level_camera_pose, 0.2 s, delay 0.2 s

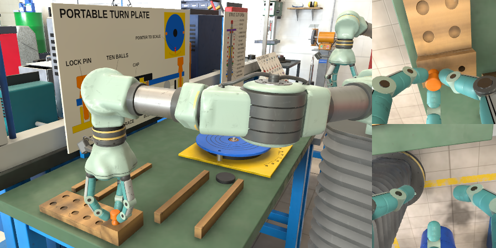R 598 254 1253, 0 100 0, 92 0 39, 54, tips 0 -35 147, 30 17 147, -30 17 147. L -138 364 554, 0 100 0, 18 0 98, 17, tips 0 16 147, 15 -8 147, -15 -9 147. Base. Camera 424, 0 31 95, 100 -1 0
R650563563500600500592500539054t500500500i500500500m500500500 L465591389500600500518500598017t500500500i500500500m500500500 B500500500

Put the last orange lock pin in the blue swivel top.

Ri500499500 L465591388500600500518500598000t500485493i481511489m518510490
